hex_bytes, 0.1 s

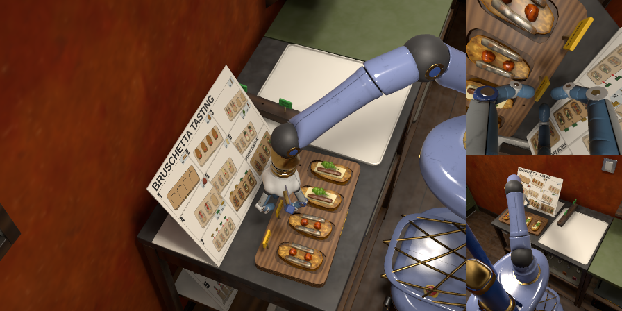R 23 1229 810, -10 100 1, -93 -10 36, 27, tips 0 -25 133, 17 10 133, -17 10 132. Base. Camera 1309, -6 78 62, 100 7 0

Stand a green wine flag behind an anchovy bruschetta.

6DC8607BE7FA80B92EC9980080E7F4800800800800800800800800800
